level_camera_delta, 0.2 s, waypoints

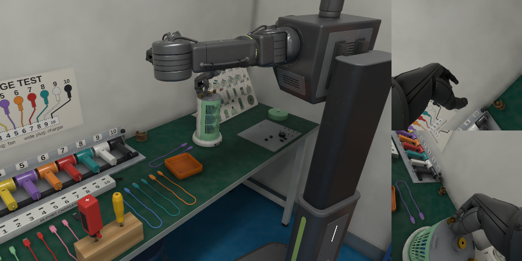R 37 524 1318, 1 100 -1, -95 1 31, 4, tips 12 27 105, 13 49 106, 6 38 63, -9 34 57, -18 34 50. L -143 352 1156, -24 91 35, 51 42 -75, 23, tips 13 -15 104, 13 -64 105, 6 -37 62, -8 -33 55, -18 -33 50. Base. Camera 1582, 1 48 88, 100 -2 0

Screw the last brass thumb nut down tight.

R500500499500500500507t502495500i499505500m500500500r500500499l500500500 L500500500500500500501t500500500i500500500m500500500r500500500l500500499
